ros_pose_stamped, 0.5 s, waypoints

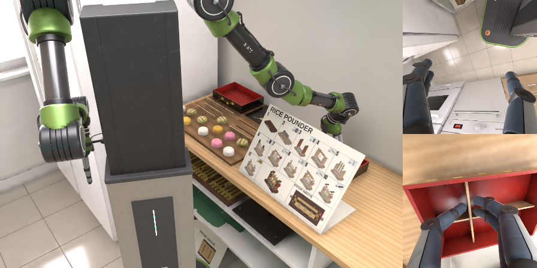R 165 -751 39, -16 -8 -98, -89 -42 18, 11, tips 0 -15 145, 12 14 146, -12 14 146. L 145 223 124, 25 1 -97, -97 -5 -25, 126, tips 0 75 145, 12 -74 147, -12 -74 147. Base. Camera -1011 -32 987, 82 -12 -56, -16 -99 -2
right_pose: {position: {x: 0.1647, y: -0.7510, z: 0.0386}, orientation: {x: 0.841, y: -0.534, z: -0.045, w: 0.076}}
right_gripper: {position: 0.0113}
right_thumb: {thumb_x: 0.0000, thumb_y: -0.0145, thumb_z: 0.1451}
right_index: {index_x: 0.0115, index_y: 0.0138, index_z: 0.1464}
right_middle: {middle_x: -0.0115, middle_y: 0.0139, middle_z: 0.1462}
left_pose: {position: {x: 0.1447, y: 0.2231, z: 0.1239}, orientation: {x: -0.720, y: 0.683, z: -0.086, w: 0.091}}
left_gripper: {position: 0.1261}
left_thumb: {thumb_x: 0.0000, thumb_y: 0.0752, thumb_z: 0.1454}
left_index: {index_x: 0.0115, index_y: -0.0741, index_z: 0.1465}
left_middle: {middle_x: -0.0115, middle_y: -0.0741, middle_z: 0.1465}
base: {forward: 0.0000, left: 0.0000, turn_left: 0.000}

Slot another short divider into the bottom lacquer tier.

right_pose: {position: {x: 0.2044, y: -0.7202, z: 0.1331}, orientation: {x: 0.871, y: -0.483, z: -0.035, w: 0.085}}
right_gripper: {position: 0.0158}
right_thumb: {thumb_x: 0.0000, thumb_y: -0.0175, thumb_z: 0.1451}
right_index: {index_x: 0.0115, index_y: 0.0158, index_z: 0.1464}
right_middle: {middle_x: -0.0115, middle_y: 0.0159, middle_z: 0.1462}
left_pose: {position: {x: 0.1444, y: 0.2234, z: 0.1239}, orientation: {x: -0.720, y: 0.683, z: -0.085, w: 0.090}}
base: {forward: 0.0001, left: 0.0000, turn_left: 0.000}
